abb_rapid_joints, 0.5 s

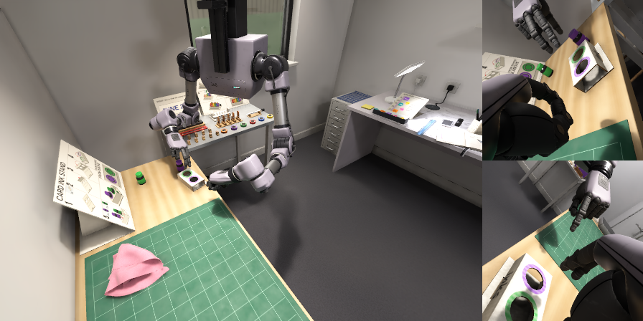R joints -10 15 125 -132 77 122, 363 -110 107, 28 6 -96, 39 91 16, 96, tips 15 -11 123, 26 106 124, 5 106 126, -11 40 66, -27 37 60. L joints 14 17 90 -115 92 85, 463 151 93, 26 -20 -95, 15 98 -17, 0, tips 33 -78 95, 26 -110 122, 5 -40 64, -11 -37 59, -27 -36 54. Torso joints 523. Base. Camera 973 529 731, -71 -37 -60, -44 90 -3
T_ROB_R: MoveAbsJ [-10.2,15.0,125.2,-132.4,76.7,122.2], vmax, fine, tool0;
T_ROB_R: g_MoveTo 96.0;
T_ROB_R: Set_thumb [15.2,-10.8,123.4];
T_ROB_R: Set_index [26.0,105.7,124.3];
T_ROB_R: Set_middle [5.0,105.6,125.5];
T_ROB_R: Set_ring [-11.3,40.1,65.8];
T_ROB_R: Set_little [-27.0,37.4,59.7];
T_ROB_L: MoveAbsJ [13.6,16.9,90.4,-114.8,92.5,84.7], vmax, fine, tool0;
T_ROB_L: g_MoveTo 0.0;
T_ROB_L: Set_thumb [33.1,-78.1,94.6];
T_ROB_L: Set_index [26.4,-109.6,121.6];
T_ROB_L: Set_middle [5.0,-40.1,63.5];
T_ROB_L: Set_ring [-11.2,-37.2,58.8];
T_ROB_L: Set_little [-26.9,-36.2,54.5];
Set_torso [523.4];
Set_base [0.0,0.0,0.0];

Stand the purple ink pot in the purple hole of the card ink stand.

T_ROB_R: MoveAbsJ [-17.1,26.8,126.7,-120.7,66.7,110.2], vmax, fine, tool0;
T_ROB_R: g_MoveTo 63.3;
T_ROB_R: Set_thumb [15.3,11.1,124.5];
T_ROB_R: Set_index [24.1,87.0,125.5];
T_ROB_R: Set_middle [5.0,86.1,125.5];
T_ROB_R: Set_ring [-11.2,39.7,65.6];
T_ROB_R: Set_little [-26.9,37.5,59.7];
T_ROB_L: MoveAbsJ [13.5,16.9,90.5,-114.8,92.5,84.7], vmax, fine, tool0;
T_ROB_L: Set_thumb [33.0,-78.0,94.6];
T_ROB_L: Set_index [26.5,-109.8,121.5];
T_ROB_L: Set_middle [5.0,-40.5,63.8];
T_ROB_L: Set_ring [-11.0,-37.3,59.0];
T_ROB_L: Set_little [-26.6,-35.8,54.8];
Set_base [0.0,-0.1,0.0];
